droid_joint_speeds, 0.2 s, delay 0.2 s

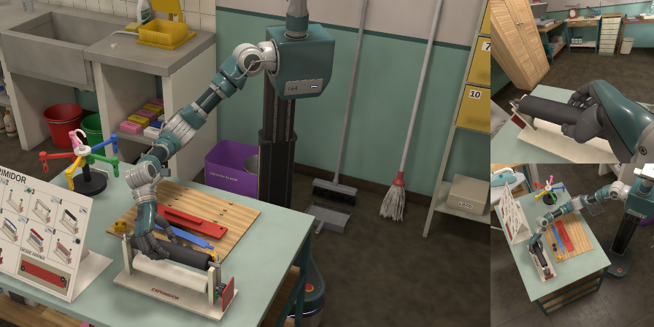R joints 13 48 14 72 70 -53 20, 589 -515 152, 41 53 -74, 80 -59 2, 38, tips 14 20 124, 21 72 126, 4 74 125, -13 73 122, -28 72 109. Torso joints 816. Base. Camera 1717 -585 1171, -81 20 -55, 23 97 2

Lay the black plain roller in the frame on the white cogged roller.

[0.00, -0.08, -0.01, -0.12, 0.03, 0.09, -0.15, 0.76, 0.000, 0.000, 0.000, 0.000, 0.000, 0.000, 0.000, 0.000, 0.000, 0.000, 0.000, 0.000, 0.000, 0.000, 0.000, 0.000, 0.000, 0.000, 0.00]
